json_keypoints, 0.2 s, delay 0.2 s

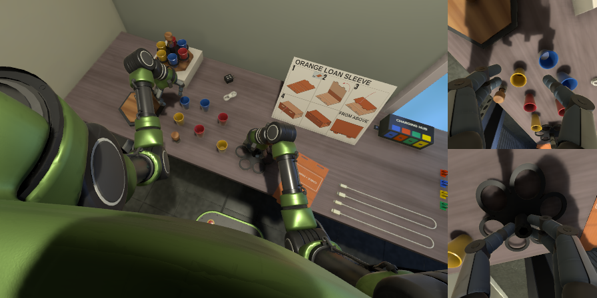R 460 11 874, -1 -6 -100, -19 -98 6, 17, tips 0 -19 145, 12 16 146, -12 15 146. L 546 429 957, -4 3 -100, 80 -60 -5, 67, tips 0 43 145, 12 -41 146, -12 -42 147. Base. Camera 89 21 1717, 37 13 -92, 34 -94 0
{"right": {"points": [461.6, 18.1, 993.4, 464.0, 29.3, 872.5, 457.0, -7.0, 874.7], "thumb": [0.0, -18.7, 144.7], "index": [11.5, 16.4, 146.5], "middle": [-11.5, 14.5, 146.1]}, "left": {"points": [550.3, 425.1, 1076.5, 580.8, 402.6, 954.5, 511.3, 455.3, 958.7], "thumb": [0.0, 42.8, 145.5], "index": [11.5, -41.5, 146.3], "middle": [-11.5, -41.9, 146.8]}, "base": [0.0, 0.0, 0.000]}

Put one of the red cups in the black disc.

{"right": {"points": [495.3, 39.4, 1071.9, 496.1, 42.9, 951.5, 492.1, 22.0, 952.7], "thumb": [0.0, -9.6, 141.7], "index": [11.5, 7.3, 143.5], "middle": [-11.5, 8.4, 144.2]}, "left": {"points": [564.3, 307.5, 1071.4, 594.9, 281.9, 950.0, 528.5, 339.4, 953.0], "thumb": [0.0, 43.7, 145.4], "index": [11.5, -41.8, 146.3], "middle": [-11.5, -42.2, 146.8]}}
